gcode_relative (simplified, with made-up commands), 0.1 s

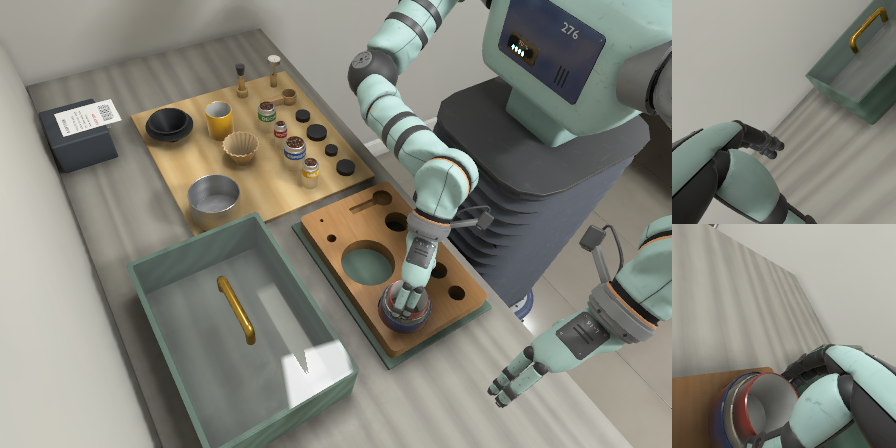R 465 181 851, 0 0 -100, 82 57 0, 59, tips 14 4 104, 17 76 105, 3 76 105. L 480 382 1000, 0 0 -100, -100 0 0, 81, tips 13 10 103, 18 -89 104, 3 -89 105. Base. Camera 815 417 1529, -37 -49 -79, -85 53 8

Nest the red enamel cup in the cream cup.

T1 G91 G1 X0.1 Y-0.1 Z-0.9 A0.0 B0.0 C0.0 S44.2
